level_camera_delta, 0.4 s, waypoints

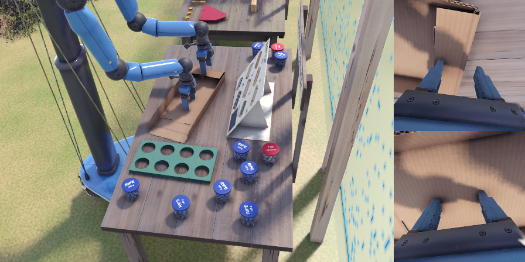R -126 1289 1487, 0 100 0, 37 0 93, 74. L -34 1236 1695, 6 100 -4, 40 1 92, 61. Base. Camera 1304, -5 71 70, 100 7 0

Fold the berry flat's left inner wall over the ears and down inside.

R497512500500500501501 L501517501501500500499 B500500500
